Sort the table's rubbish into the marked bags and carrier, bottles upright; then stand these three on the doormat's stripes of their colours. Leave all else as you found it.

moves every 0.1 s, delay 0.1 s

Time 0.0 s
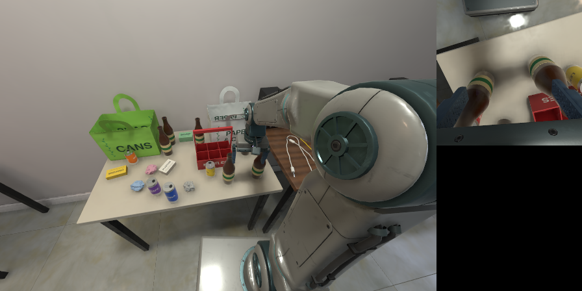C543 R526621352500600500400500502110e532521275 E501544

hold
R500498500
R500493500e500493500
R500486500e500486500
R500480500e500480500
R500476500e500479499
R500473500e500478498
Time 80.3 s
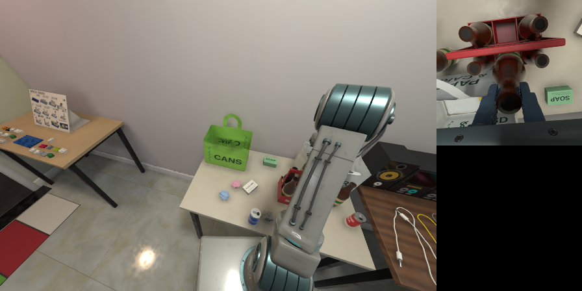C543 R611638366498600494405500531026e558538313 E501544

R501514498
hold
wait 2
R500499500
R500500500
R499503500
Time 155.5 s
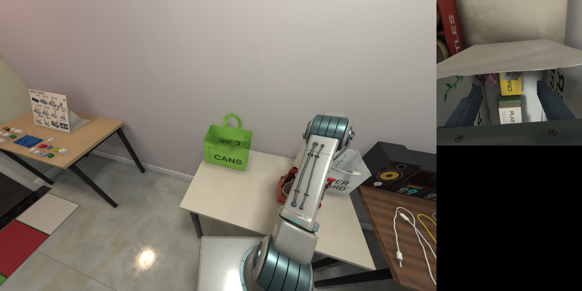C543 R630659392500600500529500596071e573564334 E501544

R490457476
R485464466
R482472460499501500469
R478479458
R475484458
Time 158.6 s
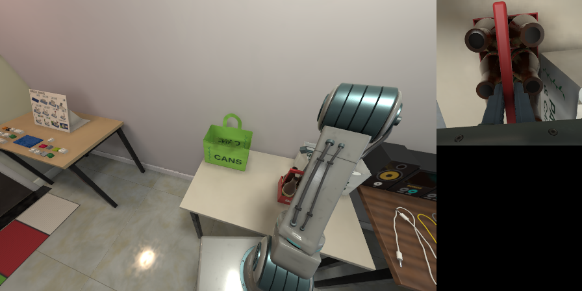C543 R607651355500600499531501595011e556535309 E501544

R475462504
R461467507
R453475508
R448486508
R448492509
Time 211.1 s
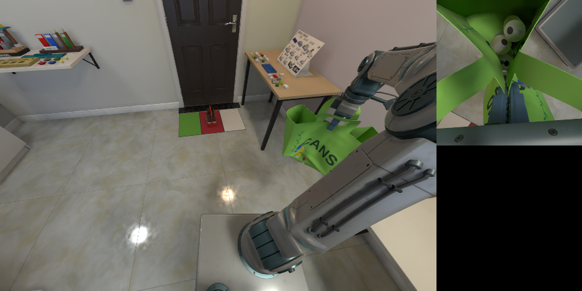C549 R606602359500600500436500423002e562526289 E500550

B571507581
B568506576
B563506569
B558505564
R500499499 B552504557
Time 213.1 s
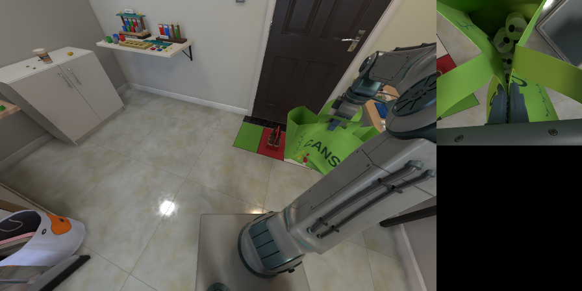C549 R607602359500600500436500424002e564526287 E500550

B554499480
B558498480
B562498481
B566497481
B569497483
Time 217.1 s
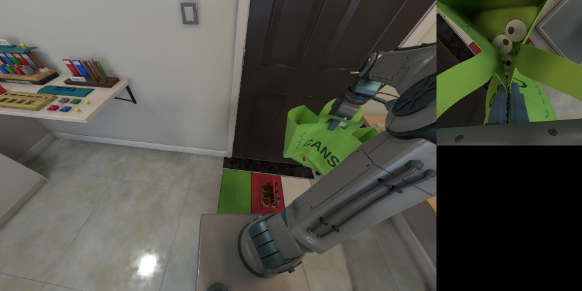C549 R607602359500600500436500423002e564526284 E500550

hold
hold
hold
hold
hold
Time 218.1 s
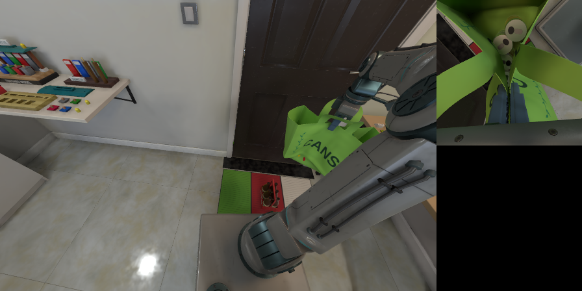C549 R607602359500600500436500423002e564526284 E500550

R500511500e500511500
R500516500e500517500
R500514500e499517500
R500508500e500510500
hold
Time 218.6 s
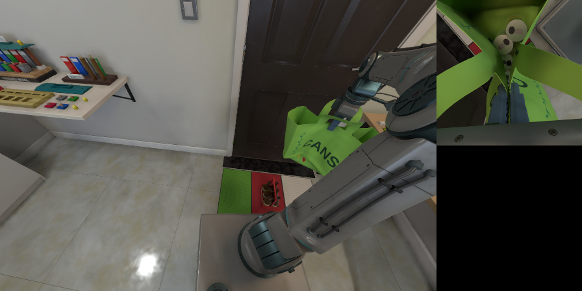C549 R607602359500600500436500423002e564526284 E500550

hold
hold
hold
hold
R494510502500502500500
R489522504500504500500
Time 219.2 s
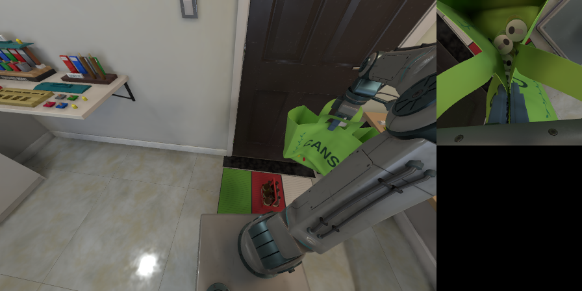C549 R606603359500600500435500424002e564526285 E500550

R483535507500507500500
R479543508500509500500
R476549510500510500500
R475551510500510500500
R475551510500509500500
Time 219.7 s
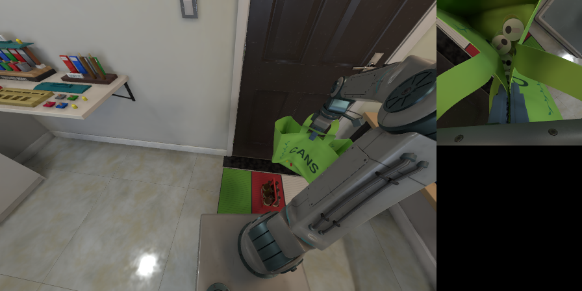C549 R596625363500600500424500435002e566528290 E500550

R474551510500509500500
R474551511500509500500
R474551511500510500500
R474551511501510500500e509518530
R474551510501510500500
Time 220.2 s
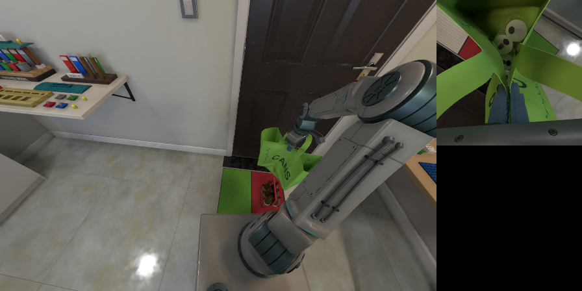C549 R583652369500600500414500448002e570535304 E500550

R474551510500511500500
R474550511500511500500
R474550511500511500500
R474551510500511500500
R473551511500510500500
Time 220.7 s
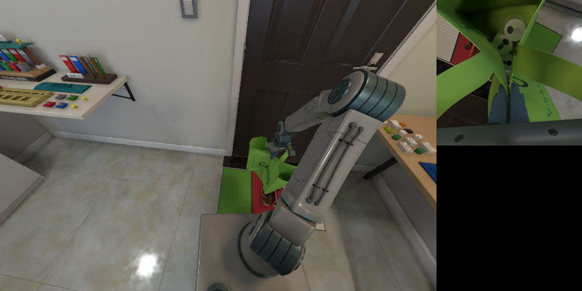C549 R570678374500600500406500466002e569548325 E500550

R474550511500510500500
R474550511500510500500
R474551510500511500500
R474551511501511499500
R474550511501511499500
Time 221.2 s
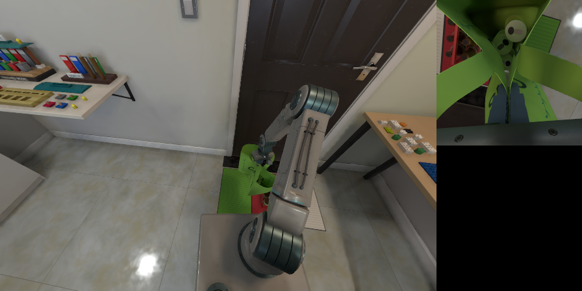C549 R556705380500600500401500484002e558566345 E500550

R474550511500510500500
R475551510500509500500
R475551510500509500500
R475551510501510500500
R478552509501510500500
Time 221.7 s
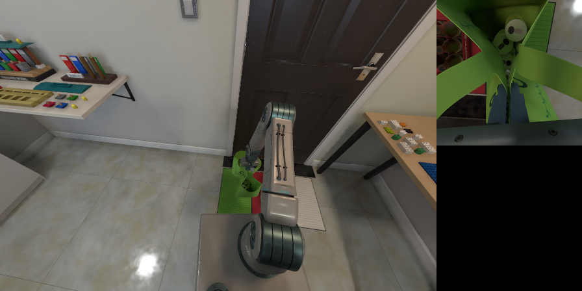C549 R543731386500600500400500501002e546590358 E500550

R481554508501509500500
R485556506500507500500
R490557504500504500500
R495557502500502500500
R498557501
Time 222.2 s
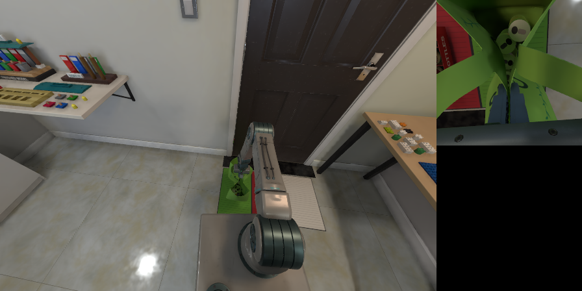C549 R537760389500600499401500512002e539618361 E500550

R500557500501502500500
R500555499
R500549499
R500542500501501500500
R500536501
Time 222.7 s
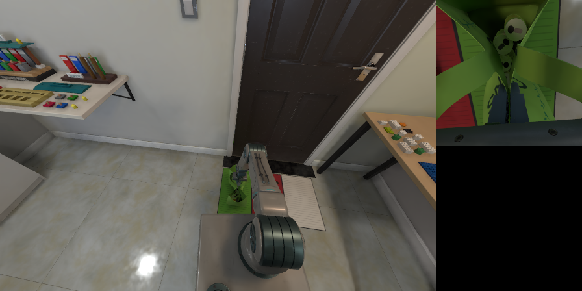C549 R536787389500600500401500514002e538647356 E500550

R500533500
R500528500500500500500
R500523499
R501513500
hold
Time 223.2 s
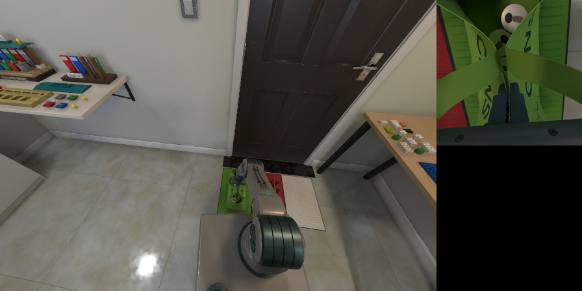C549 R536800388500600500401500514002e538664348 E500550

hold
hold
hold
hold
R500499500500500500540
R499496500500500500540
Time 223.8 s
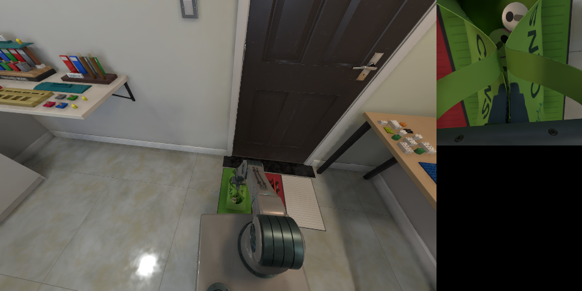C549 R537800388500600500401500514004e538664348 E500550

R499485500500500500540
R500473500500500500517
R501464501
R500461500
R500454501
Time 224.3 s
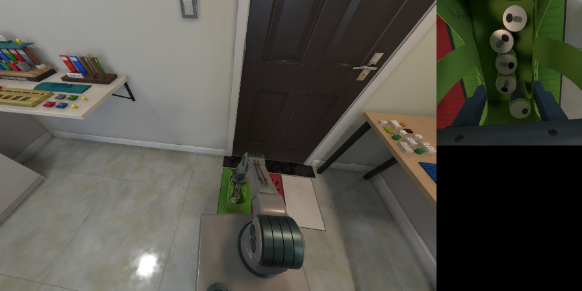C549 R536789388500600500401500514059e538646356 E500550

R500448500
R500443500
R500442500
R501441500
R502441500
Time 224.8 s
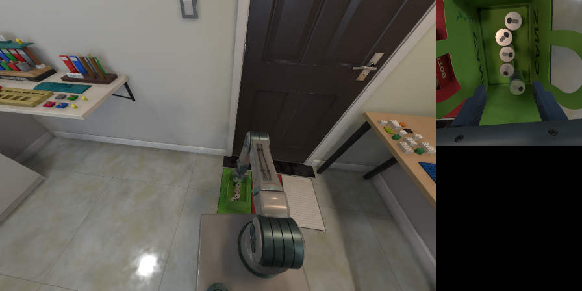C549 R537761388500600500401500514059e538616362 E500550

R505441499e510442496
R507442499
R510444498500497500500
R511446498500492500500
R514447497501487499500
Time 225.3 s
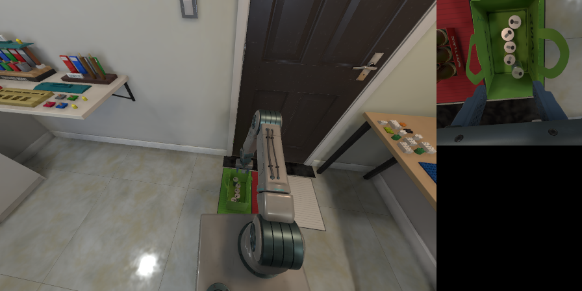C549 R540732388500600501401500512059e543588358 E500550

R517447497501484498500
R519446496501483498500
R521445496501485499500
R521445496501486499500
R521445496501486499540
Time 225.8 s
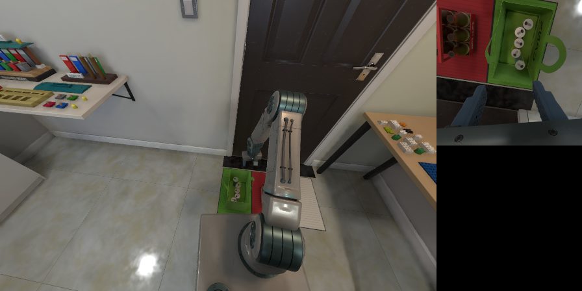C549 R549704386502600503401503485059e551564345 E500550

R521445496501485499540
R522445495501486499540
R521445496501486499500
R520445496501486499500
R521445496501486499500
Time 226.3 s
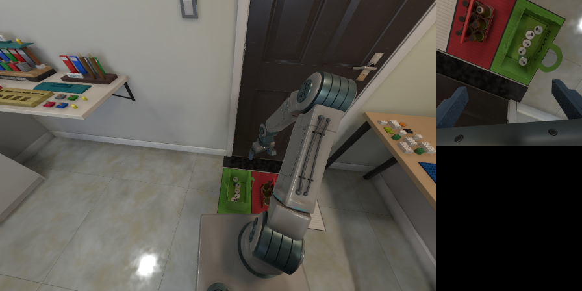C549 R560676383503600507408506461110e561545326 E500550

R521446496501486499500
R521445496501486499500
R521445496502486499500
R521445496502486499500
R521445496501486499500
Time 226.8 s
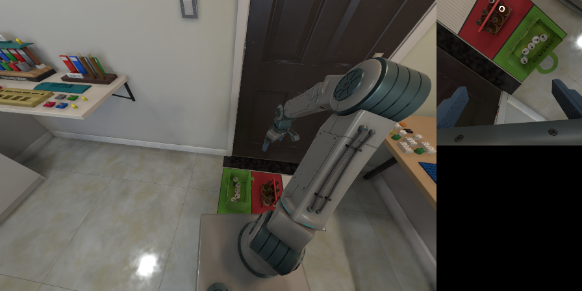C549 R570648381503599510421509439110e564533306 E500550

R521445496501486499500
R521445496501486499500
R521446496502485499500
R521446496501485499500
R521445495501486498500
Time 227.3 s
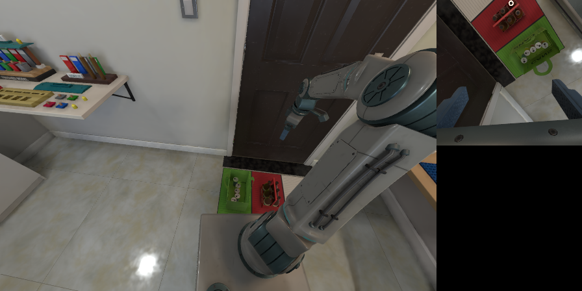C549 R581619379502599513439512422110e560526292 E500550

R521445496501486498500e497495483
R521445496502486499500
R522446496502486499500
R520446496501486499500
R519449496501487499500
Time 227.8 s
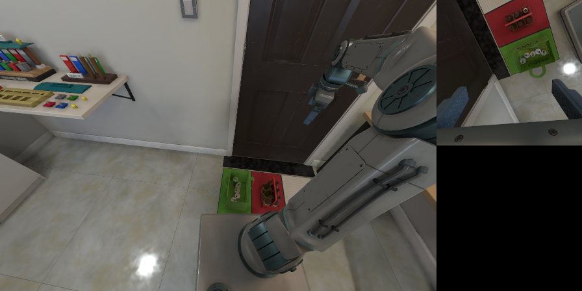C549 R591591376501599516461516409110e559524285 E500550

R516459496501490499500
R512471497501493499500
R505485499500496500500
hold
hold
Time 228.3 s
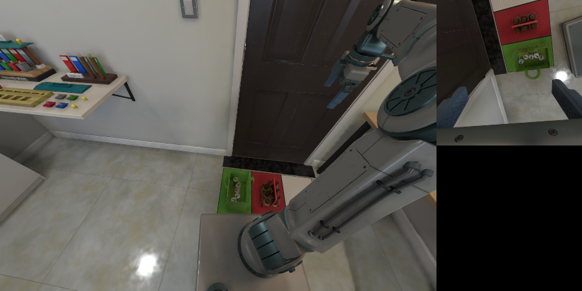C549 R597575375500598517474517405110e561525285 E500550

hold
hold
R501500500 B499500498
B497500494
B495500489
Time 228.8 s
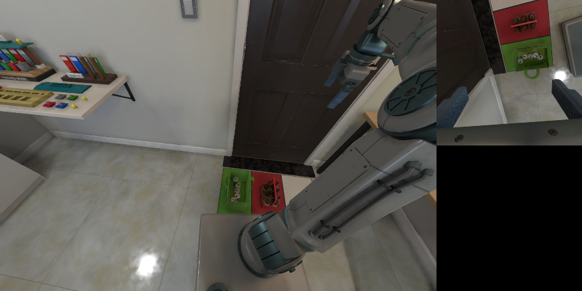C549 R597575375500599517474517405110e561525285 E500550

R500500500 B492500483
B490500479
B487500475
R501500499 B485500471
B483501466
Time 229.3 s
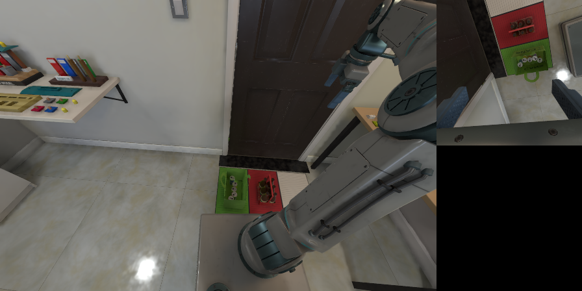C549 R597575375500599517474516405110e562525284 E500550

B481501461
B479501458
B477501456
B475501451
B473501446
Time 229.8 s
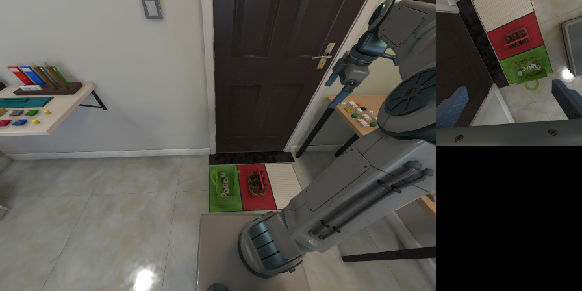C549 R598575375500599517474517405110e562525283 E500550

B471502442
B469502439
B467502436
B466502434
B464502430
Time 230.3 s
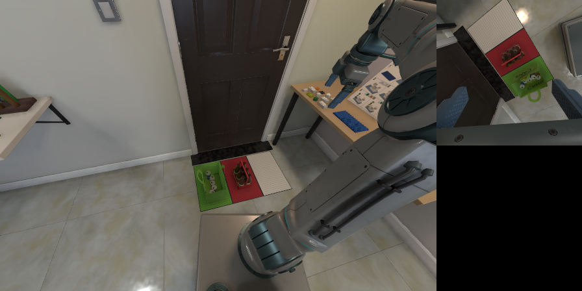C549 R598575375500599517474516405110e562525283 E500550

R501500500 B463503427
B461503424
B460503421
B459503420
R500499499 B458504417
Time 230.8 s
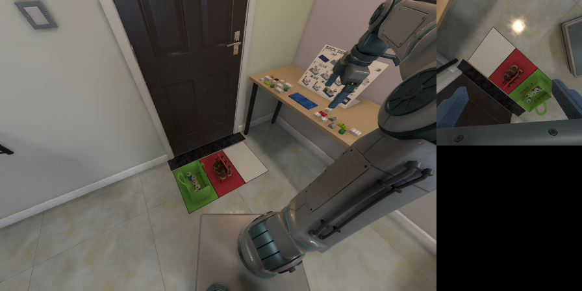C549 R598575375500599517474516405110e562525282 E500550

B457504415
B456504414
B455504414
B454504412
B454504410
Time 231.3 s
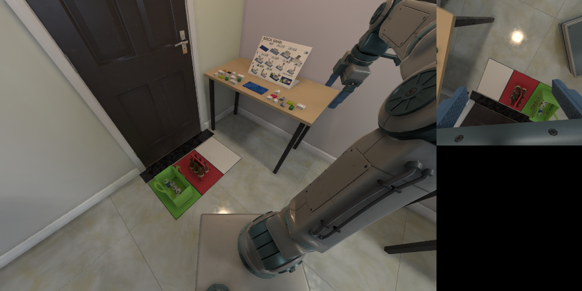C549 R598575375500599517474516405110e562525282 E500550

B454505409
B453505408
B453505409
B453505410
B453505409
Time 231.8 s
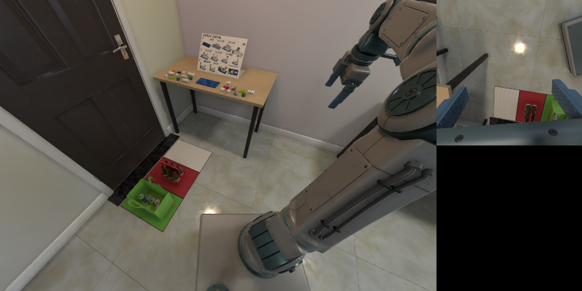C549 R598575375500599517474517405110e562525282 E500550

B453505409
B453505410
B453505410
B454505412
B455505413
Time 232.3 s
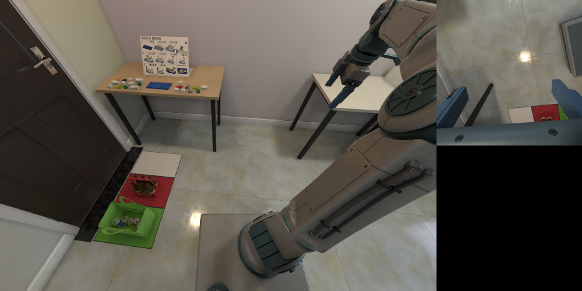C549 R598575375500599517474516405110e562525282 E500550

B456504414
B456504417
B457504419
B458504420
B460504422
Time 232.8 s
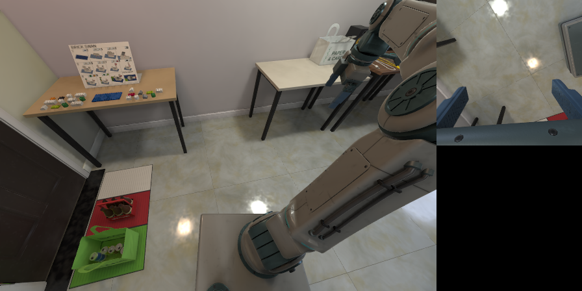C549 R598575375500599517474517405110e562525282 E500550

B461504426
R499500500 B462504429
B463503433
B464503436
B466503439
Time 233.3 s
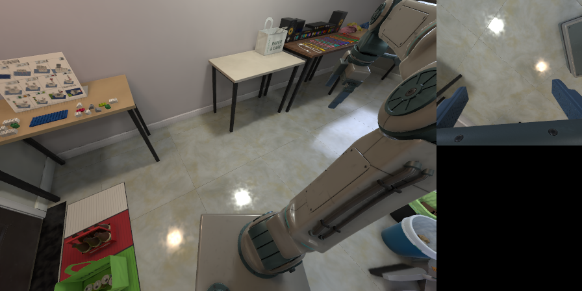C549 R598575375500598517474517405110e562525283 E500550

B468502442
B470502447
R499500501 B472502451
B473502452
B475501457
